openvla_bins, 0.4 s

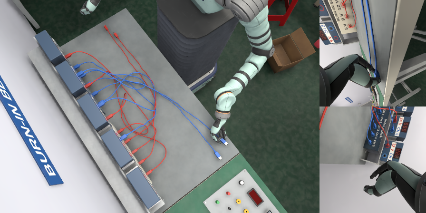R -351 -451 1090, -75 -9 65, -32 91 -24, 14, tips 12 21 104, 13 58 106, 6 36 63. L 284 151 1083, 50 74 44, 77 -62 17, 6, tips 13 -26 104, 13 -54 105, 5 -36 63. Base. Camera 1094, 1 -26 -97

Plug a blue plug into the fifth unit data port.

128 128 128 128 128 128 43 128 128 128 128 128 128 128 128 128 128 127 125 127 126 128 0 129 123 127 129 132 127 128 128 127 128 128 128
